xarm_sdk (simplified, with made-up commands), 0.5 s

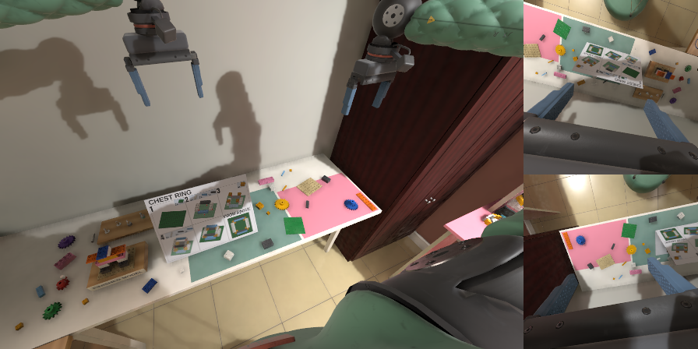R 521 -522 619, 0 0 -100, 0 100 0, 110. L 641 -27 683, 0 0 -100, 0 100 0, 110. Base. Head -24 43. Camera 137 -31 863, 66 -29 -69, -40 -92 0
right.set_servo_cartesian([521.0, -521.8, 618.8, -179.9, -0.1, -179.9])
right.set_gripper_position(850)
left.set_servo_cartesian([641.0, -26.7, 682.8, -179.8, -0.1, -179.9])
left.set_gripper_position(850)
base.move(0.0, 0.0, 0.0)
head.move(-23.7, 43.2)

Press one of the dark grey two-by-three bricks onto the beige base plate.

right.set_servo_cartesian([522.2, -527.7, 616.3, -180.2, -0.2, -179.9])
left.set_servo_cartesian([642.0, -33.1, 682.5, -180.2, -0.2, -179.9])
base.move(20.3, -37.0, -13.7)
